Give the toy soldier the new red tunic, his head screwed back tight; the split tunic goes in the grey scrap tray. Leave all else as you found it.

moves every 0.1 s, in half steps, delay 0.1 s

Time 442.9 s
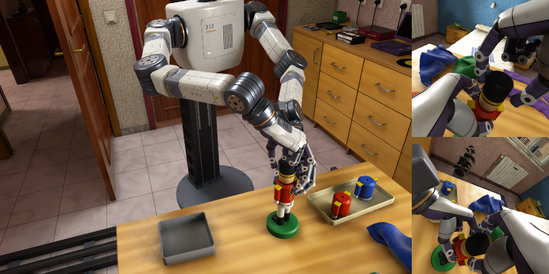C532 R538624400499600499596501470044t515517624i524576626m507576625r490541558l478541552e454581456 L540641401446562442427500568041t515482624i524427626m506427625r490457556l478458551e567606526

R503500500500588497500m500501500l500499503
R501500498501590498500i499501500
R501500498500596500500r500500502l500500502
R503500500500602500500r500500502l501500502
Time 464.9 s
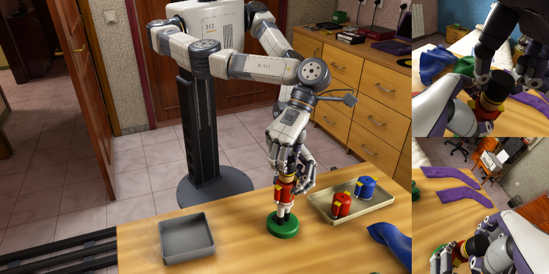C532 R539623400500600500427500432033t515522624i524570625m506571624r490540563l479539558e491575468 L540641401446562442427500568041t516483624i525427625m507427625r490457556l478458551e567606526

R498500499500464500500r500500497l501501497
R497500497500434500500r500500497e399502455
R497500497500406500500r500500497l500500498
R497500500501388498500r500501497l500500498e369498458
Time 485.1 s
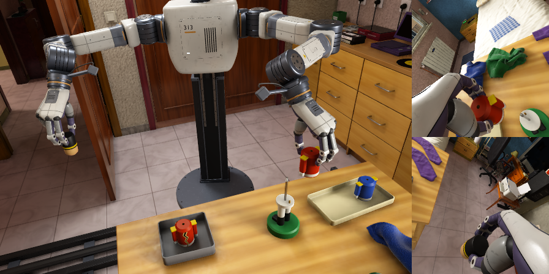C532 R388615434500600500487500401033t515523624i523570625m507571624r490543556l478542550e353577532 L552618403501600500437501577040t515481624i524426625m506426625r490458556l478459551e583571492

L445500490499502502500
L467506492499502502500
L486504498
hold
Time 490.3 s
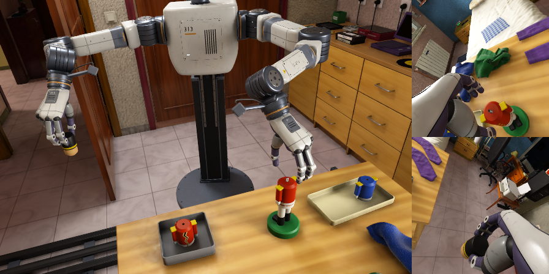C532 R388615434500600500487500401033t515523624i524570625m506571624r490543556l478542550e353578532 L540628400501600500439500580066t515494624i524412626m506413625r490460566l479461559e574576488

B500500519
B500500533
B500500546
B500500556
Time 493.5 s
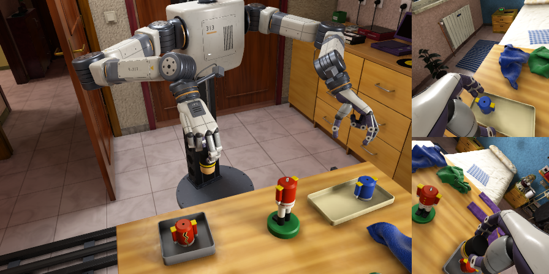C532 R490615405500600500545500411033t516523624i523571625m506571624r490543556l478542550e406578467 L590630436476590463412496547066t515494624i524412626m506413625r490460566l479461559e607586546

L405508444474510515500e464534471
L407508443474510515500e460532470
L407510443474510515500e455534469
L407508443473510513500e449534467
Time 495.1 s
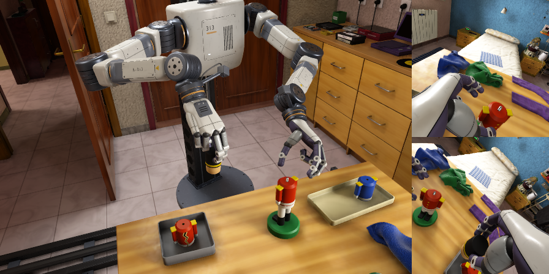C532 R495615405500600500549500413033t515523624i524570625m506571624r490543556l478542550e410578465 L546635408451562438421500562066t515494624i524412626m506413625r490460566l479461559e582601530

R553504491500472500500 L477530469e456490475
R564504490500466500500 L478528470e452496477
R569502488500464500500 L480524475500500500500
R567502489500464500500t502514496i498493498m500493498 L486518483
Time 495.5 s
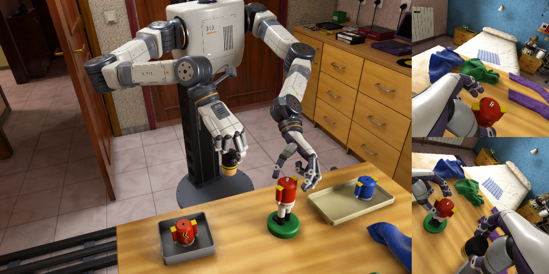C532 R505616403499600500565500424033t515523624i524570625m506571624r490543556l478542550e417579462 L542640403451562439422500563066t515494624i524412626m506413625r490460566l479461559e575600526

R564502490500464500500t502513497i498494498m500494498 L494510492
R555504492498470499500t502515496i498493498m500493498
R541502493498478499500t502518496i499491498m500492498
R524500497500488500500t501515496i499492498m500493498 L499498502
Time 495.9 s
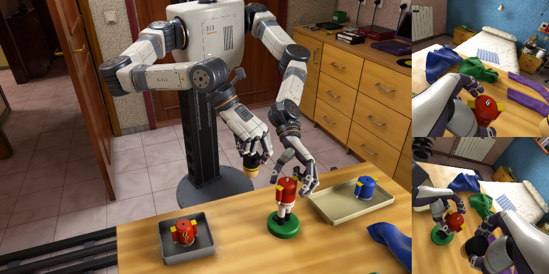C532 R519616401500600500581500442033t516523624i523570625m506571624r490543556l478542550e430581458 L541642401451562439422500563066t515494624i524412626m506413625r490460566l479461559e570600524

Rt501513497i499494499m500494498
hold
R500500500500500497500
hold
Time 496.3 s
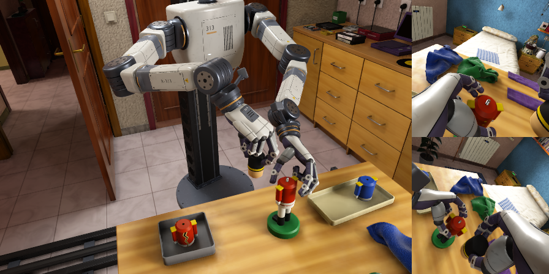C532 R520616401500600500582500443033t516523624i524571625m506572624r490543556l478542550e431581458 L541641401451562439422500563066t515494624i524412626m506413625r490460566l479461559e570600524

R500500500500500500500
hold
R500500500
Lt500494500i500505500m500506500
Lt500488500i500511500m500512500
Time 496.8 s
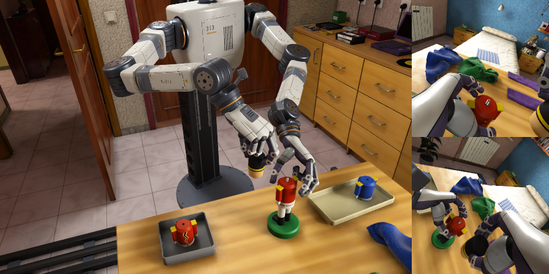C532 R520616401500600500583500444033t516523624i524571625m506572624r490543556l478542550e431581458 L541641401451562439422500563066t515494624i524412626m506413625r490460566l479461559e570600524

Li500511500m500512500
Lt500490500i499512500m500512500
Lt500492500i499506500m500505500
Lt500501500i500501500m500501500
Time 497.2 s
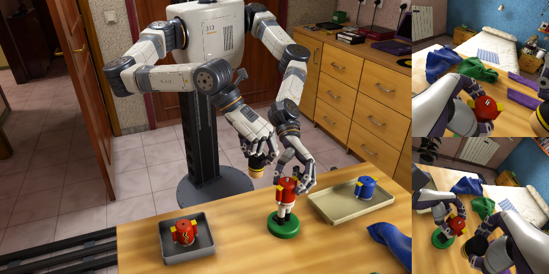C532 R520616401500600500583500444033t516523624i524571625m506572624r490543556l478542550e431581458 L541641401451562439422500563044t515484625i524424626m506425626r490460566l479461559e570600525

Lt501490498i500504499m500505498r500500498l500500499
Lt502479495i499510497m500510496r500500497l500500497
Lt502471492i498514496m499514495
Rt500513497 L500504500t502472493i498513497r500500497l501499497
L500508500t502471492i499515497m499515495r500500497l501499498
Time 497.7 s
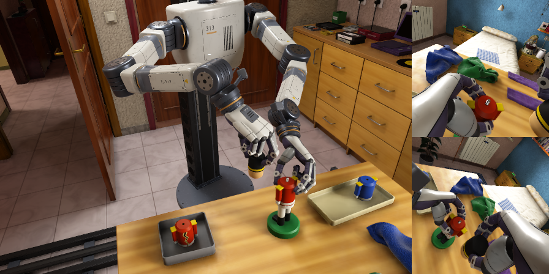C532 R520616401500600500583500444033t516523624i524571625m506572624r490543556l478542550e431581458 L541641401451562439422500563041t515482624i523426625m506426625r491460563l478461556e570600524

Lm500515496l501499498
Lr500500497l500500498
hold
L501506498r499500497l500500498
hold
R504500498500496500500
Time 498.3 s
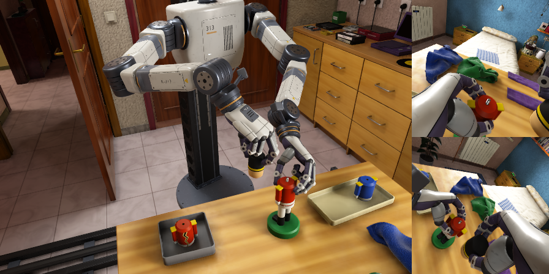C532 R520616401500600500583500444033t515523624i524571625m506572624r490543556l478542550e431581458 L541642401451561438422500563041t516482624i525426625m507426625r490460559l479460553e569601525

R513502498501488498500 Lt501471493r500499499l500499499
R523502498501480498500
R533504499501472498500
R538504499503468497500 Lt501471492r500499499
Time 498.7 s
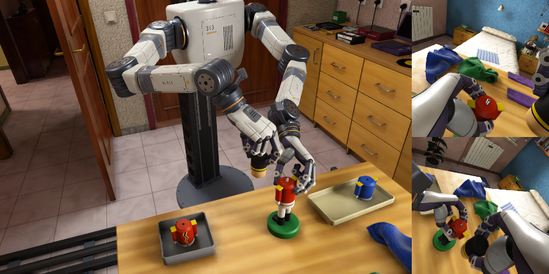C532 R523616401501600500588500452033t515523624i524571625m506572624r490543556l478542550e436582457 L541642401451561438422500563041t516482624i525426625m507426625r490459557l478459552e569601524

R541504498503466497500
R539502497503464497500i499493498m500493498
R541502498503464497500t501516496i499492498m499492497 Lr500499499
R538502499501464498500t501518495i499491498m499491497
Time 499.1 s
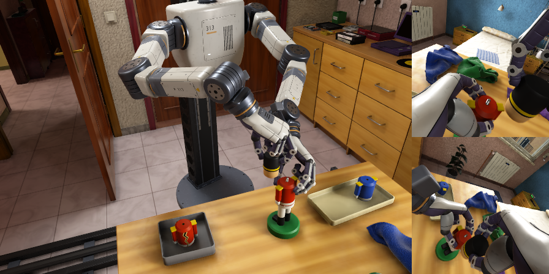C532 R531617401502600503597498475033t515523624i524570625m506572624r490543556l478542550e448583456 L541642401451561438422500563041t516482624i525426625m507426625r490458557l478459551e569601524

R538502499500466497500t501519495i499490498m500490497
R533502499500472497500t501516496i499492498m500492498
R524504500501480498500t501518495i499491498m500491497
R514502499501488498500t501516496i499492498m500492497
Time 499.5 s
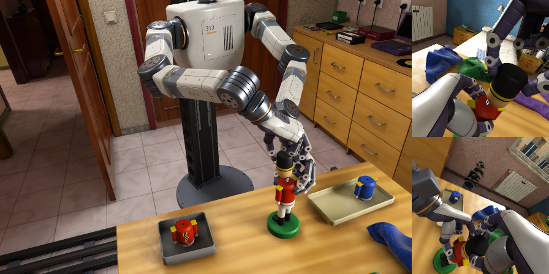C532 R538617401503600504600497495032t515523624i524570625m506571624r490543556l478542550e458582457 L541642401451561438422500563041t516482624i525426625m507427625r490458556l478459551e569601524

Rt501512498i499494499m500494499
R500500497500498500500
Rm500494498
Rt501513497
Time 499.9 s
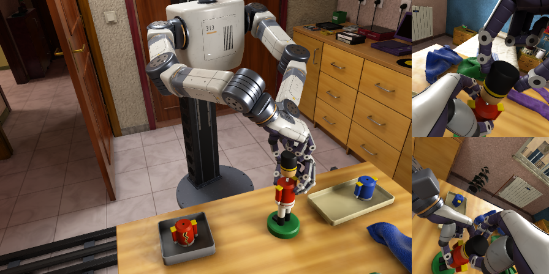C532 R539617401504600504600496501033t515523624i524570625m506571625r490543556l478542550e463581457 L541642401451561438422500563041t516482624i525426625m507426625r490458556l478459551e569601524

R501502498499500502500
R502506501496500505500
R503510503492502506500
R503512503492502506500e487496497
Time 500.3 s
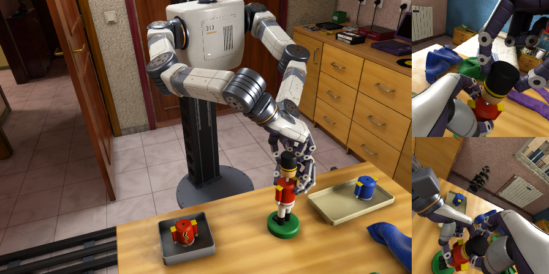C532 R540618401502600503600498501033t515523624i524570625m506571624r490543556l478542550e462581457 L541642401451561438422500563041t516482624i525426625m507426625r490458556l478459551e569601524

R501510498
R500510497
R501512498
R501510498
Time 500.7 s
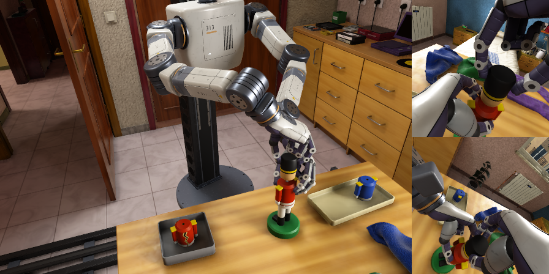C532 R540620401500600500600500500033t515523624i524570625m506571624r490543556l478542550e461581457 L541642401451561438422500563041t516482624i525426625m507426625r490458556l478459551e569600524

R500510500
hold
Lt500471492r500499500
hold
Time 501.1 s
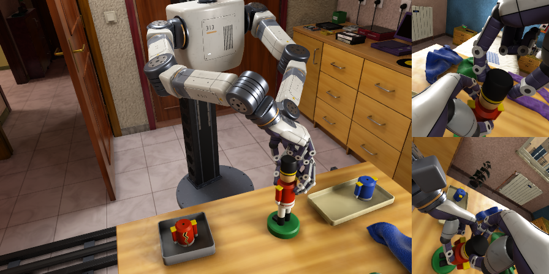C532 R540621401500600500600500500033t515523624i524570625m506571624r490543556l478542550e461582457 L541642401451561438422500563041t516482624i525426625m507426625r490458556l478459551e569600524

hold
Rt500506499i500497499m500497499
Rt500501500i500500501m500499500
Rt500498500i500502500m500502500
Rt500496500i500504500m500504500
Rt500494500i500507499m500507500r500499502l500499501
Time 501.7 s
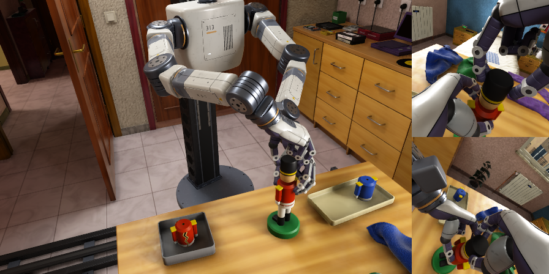C532 R540622401500600500600500500038t515520624i524572625m506574624r490543556l478542550e461582457 L541642401451561438422500563041t516482624i525426625m507426625r490457556l478459551e569600524

Rt500494500i500506500m500506501r500497503l501498505
Rt500497500m501502501r500498506l500498504
Rr500499504l501498506
R501504496
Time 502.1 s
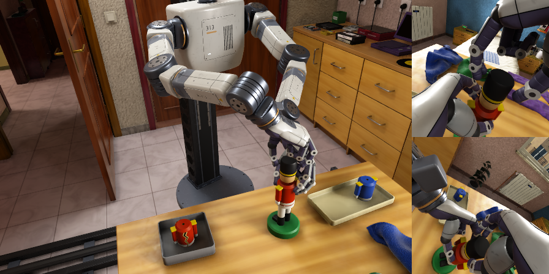C532 R540622401500600500600500500048t514515624i524578625m506579625r490540560l478540555e461582457 L541642401451561438422500563041t515482624i525426625m507426625r490457556l478459551e569600524

R501510493r500500502l501500504
R501512493t501505500i500490500m500495500r500500505
Rl500500502
R500502497t500505500i500495500m500495500
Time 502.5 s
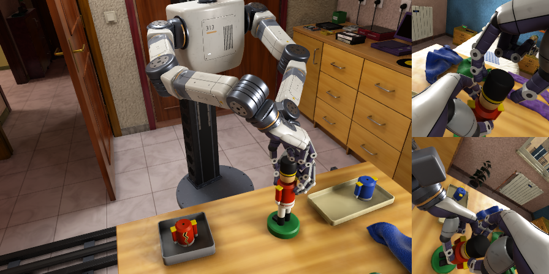C532 R540623400500600500600500500039t515519624i524571625m507574625r490540565l479539559e462582457 L541642401451561438422500563041t515482624i525426625m507426625r490457556l478459551e569600524

Rt500504500i500497500m500495500
Rt500499500i500499500m500498500
Rt500506499i499495499m500498499r500500499l500500499
Rt501514497i499492498m500495498r500500497l501500497
Rt501520495i498489497m499492497
Rr500500497l501501497
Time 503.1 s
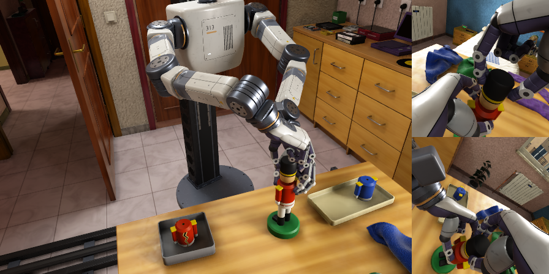C532 R540623400500600500600500500034t515522624i524569625m507571625r490540564l479539558e462582457 L541642401451561438422500563041t515482624i525426625m507426625r490457556l478459551e569600524

Rt502519496i498488498m500491498r500500497l501500497
Rt502519496l500500498
Rt502520495i499488497r500500497l500500498
Rt502521495r500500497l500500498
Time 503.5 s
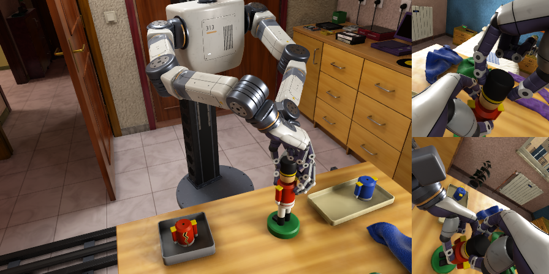C532 R540623400500600500600500500033t515522624i524569626m506570625r491540561l479539555e462582457 L541642401451561438422500563041t515482624i525426625m507426625r490457556l478459551e569600524

R500502497500502500500t501516497i499491498m500494498r500500498
R501502498500514500500t500505499i499497499m500498499r500500501l500500501
R501502498500530500500t500501500i499500500m500499500
R498504499500552500500t500501500m500499500
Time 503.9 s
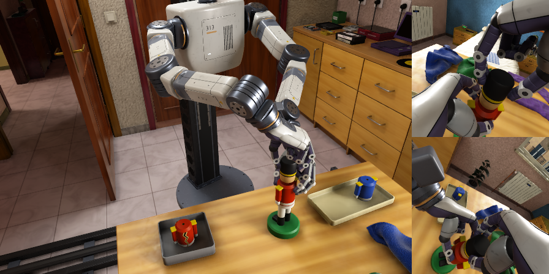C532 R540623400500600500600500497033t515521624i524569626m507570625r491540559l479539554e461582457 L541642401451561438422500563041t515482624i525426625m507426625r490457556l478459551e569600524

R498504499500572500500m500499500r500500501
R498504499500584500500t501505499i500497499r499500505l500500505
R500504497501588498500t501510499i499495499m499496499r499500503l500500503
R501504498501590498500t502514497i499492498m499493498r500501499l500501499e497504500
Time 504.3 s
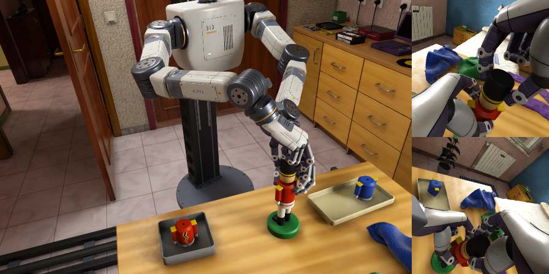C532 R540623400499600500588500453035t514520624i524570626m507571625r490540562l479539556e451582456 L541642401451561438422500563041t515482624i525426625m507426625r490457556l478459551e569600524

R501504498502596501500t502516497i499491498m499492498r500500497l501501497
R501504498502602501500t502514497r500500497
R501502498500610500500m500493498r500500497l501501498
R501502498500616500500t502512498i498492498l500500498
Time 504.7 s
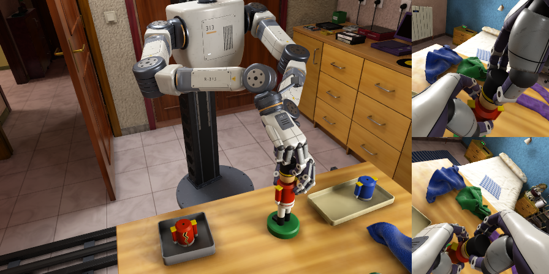C532 R540623400500600500532500405033t514522624i524569625m506570625r490540561l479540555e457582457 L541642401450561438422500563041t515482624i525426625m507426625r490457556l478459551e569600524

R501502498500620500500t502511498i498493498m500494498r500501497l500500498
R501502498502616501500t501508499i499495499m500496499l500500499
R502502501502602501500t500503500i500498500m500499500r500500501l500501500
R502502501502584501500t500499500i501501500m500501500l500500501
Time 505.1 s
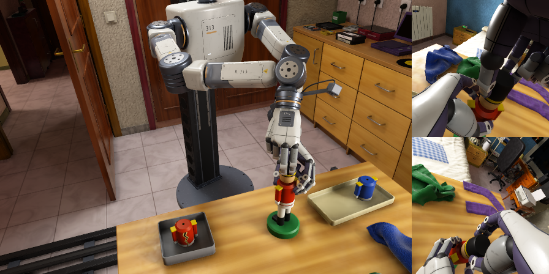C532 R540623400501600500462500408033t514521624i524569625m506570625r490541558l479541553e474581460 L541642401450561438422500563041t515482624i525426625m507426625r490457556l478459551e569600524

R502502501502542501500t501497500i500503500m500503500
R502500501502490501500t501496500i500505500m500505500e490494494
R498500499500442500500t501496500i499507500m500505500r500500502l501499502
R497502497500412500500t500498500m500504500r500500504l501499504
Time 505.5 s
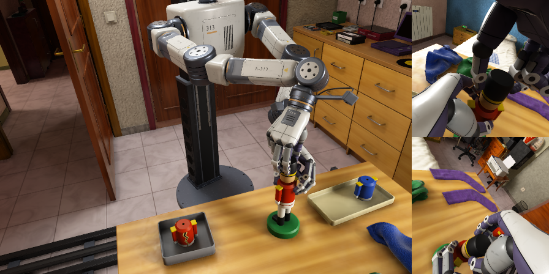C532 R540623400500600500440500420041t514518624i524574626m506575625r490541560l478541554e481580462 L541642401450561438422500563041t515482624i525426625m507426625r490457556l478459551e569601524

R497502500500396500500i500502500m500501500
R502500501503386500500r500500503l500499503e386510473
R502502501503384500500r500500502l500500502
R501500498501384498500r500500502e416508490
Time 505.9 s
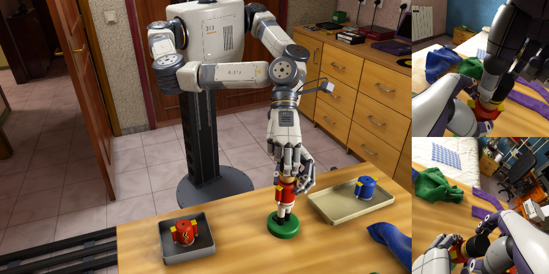C532 R540623400499600501509501400046t514517624i524577626m506577625r490540564l479539558e459582457 L541642401450561438422500563041t515482624i525426625m507426625r490457556l478459551e569600524

R500500497500390497500t501500500l500500501e439504494
R501498496500396497500
R501500496500404497500
R501500496501408498500
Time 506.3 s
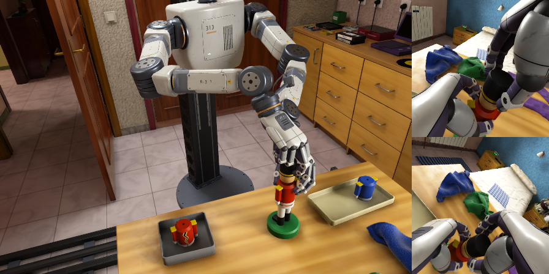C532 R540623401499600500569501427046t515516624i524577626m506577625r490540566l479539559e450583456 L541642401451561438422500563041t515482624i525426625m507426625r490457556l478459551e569600524

R501500498501410498500
R501500498501412498500t500505500i500494500m500495500
R501502498498422499500
R503502497498444499500t500505500i500494500m500495500
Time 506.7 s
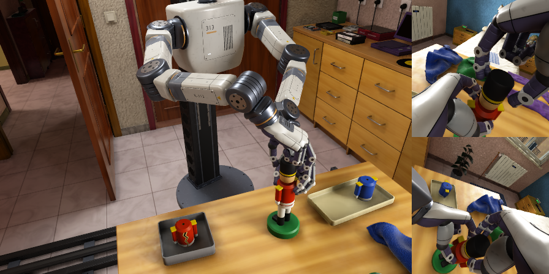C532 R540623400500600501599500489041t515519625i524574626m506574625r490540566l479539559e461584457 L541642401451561438422500563041t515482624i525426625m507426625r490457556l478459551e569600524

R501502498500490500500t499500500i500499500m500499500
R500500497499536502500t500510498i499495499m500496499r500500499l500500499e454504492
R498502499499568502500t501523494i498490497m500491496r500500497l501500497
R498502499500584500500t503531490i498485496m500487495
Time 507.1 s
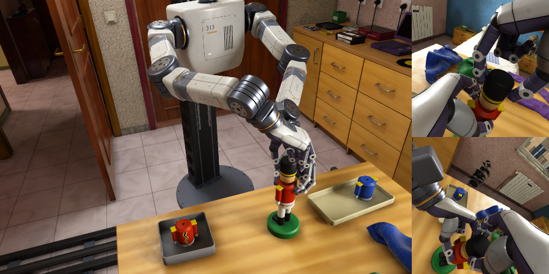C532 R540623400499600500599501488035t515521624i524570625m506571625r490540565l478539559e457584457 L541642401450561438422500563041t515482624i525426625m507426625r490457556l478459551e569600524

R500502500501590498500t503526493i498487497m500489496r500500497l501501497
R503500500498590499500i498486496m500488496r500500497l501500498
R503500500500592500500t503522494i498487497m500489497l500500498
R501502498500598500500t504519496i499490498m500491498r500500497l500500498
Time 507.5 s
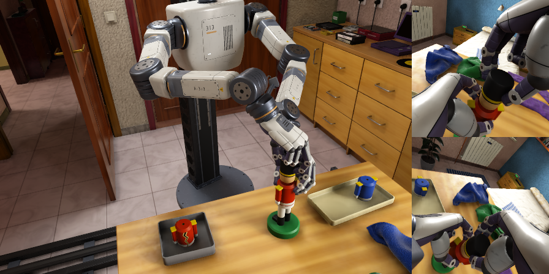C532 R540623400499600500579500438033t514523624i524570625m506570624r490540562l479540556e450583456 L541642401450561438422500563041t515482624i525426625m507426625r490457556l478459551e569600524

R501502498500608500500t504515497i499492498m500493498l500500498
R501502498500614500500t504513498i499493499m500494499r499501497l500501498
R503502500500618500500t503511498i499494499m500495499l500501498e593486515
R503502500500620500500t503510498i499495499
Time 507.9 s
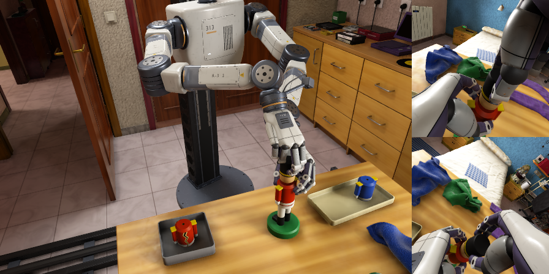C532 R540623400500600500517500402034t514522624i524570625m506571625r490540559l479540553e458581457 L541642401451561438422500563041t515482624i525426625m507426625r490457556l478459551e569600524

R501502498502618501500t502508499i499496499m500497499r500501499
R503502500502600501500t501503500i500498500m500499500
R502502501502574501500t500499500i500501500m500501500r500500501l500500501
R502502501502526501500t501498500i500503500m500503500
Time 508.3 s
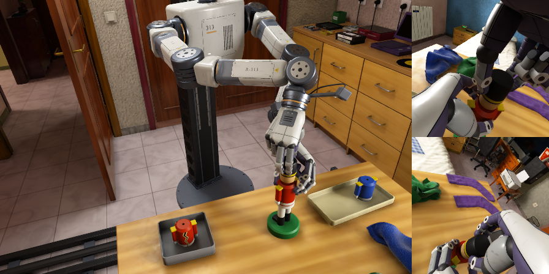C532 R540623400501600500437500422035t514521625i524570626m506571625r490542557l479541552e487578465 L541642401450561438422500563041t515482624i525426625m507426625r490457556l478459551e569600524

R500502500502478501500t501496500i500505500m500504500
R497502500502436501500t501496500i500507500m500505500r500500502l500500502e409508461
R496502499500408500500i500504500
R497502500501392498500i499502500m500501500r500498504l501498503
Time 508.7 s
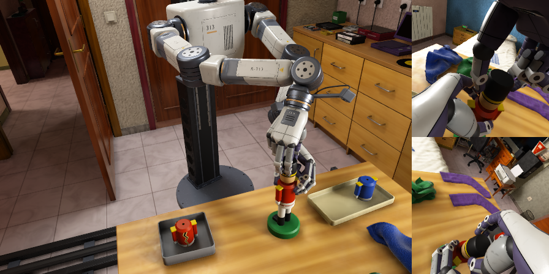C532 R540623400500600500455500411045t515517624i524576626m506577626r490541559l478541554e474580460 L541642401451561438422500563041t515482624i525426625m507426625r490457556l478459551e569600524

R500502500503386500500r500498504l501498503e388508474
R501502498503384500500l501499503
R501502498501382498500r500500502e420508492
R501500498500386497500r500500502l500500502e440504496
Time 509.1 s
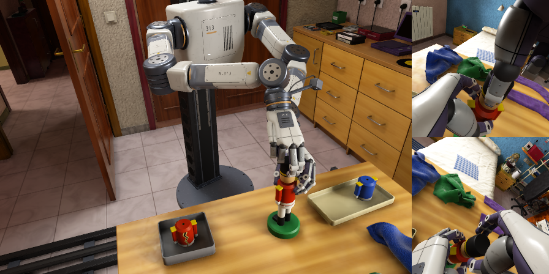C532 R540624400499600501533501406046t515516624i524577626m506577626r490539563l479539557e454582456 L541642401451561438422500563041t515482624i525426625m507426625r490457556l478459551e569600524

R500498497500398497500t500501500
R500498497500406497500r500501502l500500502
R503500497501408498500
R503502497501410498500
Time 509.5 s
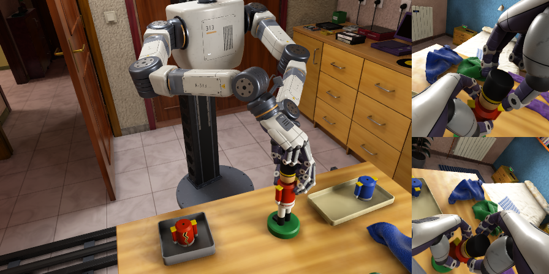C532 R540623400499600500583501444046t515517624i524577626m506577626r490539565l479539559e450583456 L541642401451561438422500563041t515482624i525426625m507426625r490457556l478459551e569600524

R500502497500416500500t500505500i500495500m500494500
R500502497500426500500
R501500498500446500500t500505500i500494500m500494500
R502500501500472500500i500498499m500498499
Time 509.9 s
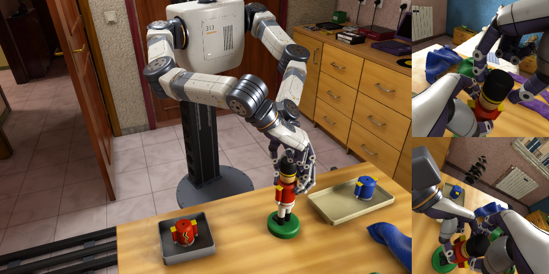C532 R540623400499600500600501499038t515520625i524574626m506573626r490540566l479539560e463583457 L541642401451561438422500563041t515482624i525426625m507426625r490457556l478459551e569600524

Rt501512498i500494499m500495498r500500498l500500498
Rt501521495i499491498m500491497r500500497l501500497
Rt501521494i499491498r500500497
R501500498500502500500t501518495i499491498m500490497r500500497l501501497
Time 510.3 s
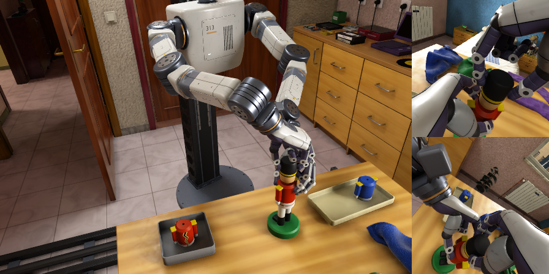C532 R540623400500600500599500511033t516522624i524570625m506571625r490540564l479539558e468581458 L541642401451561438422500563041t515482624i525426625m507426625r490457556l478459551e569600524

R501500498500520500500t500514497i499492499m500491498r500500497
R500500497500544500500t500513497i499493499m500492498r500500497l501500498e433510489
R497502497500568500500t501513497i499495499m500494498r500500497l500500498
R498502499500582500500t501511498i499496499m500495498l500500498
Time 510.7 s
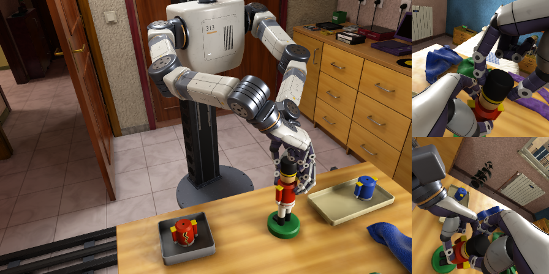C532 R540623400499600500600501491033t515522624i524570625m507570625r490540560l479540555e457583457 L541642401450561438422500563041t515482624i525426625m507426625r490457556l478459551e569600524

R501502498498590499500t501510498r500501497l500500498
R501502498500592500500t501508499i499496499m500495499l500501498
R501502498501592498500t501510498
R501502498501596498500m499494499r499501499
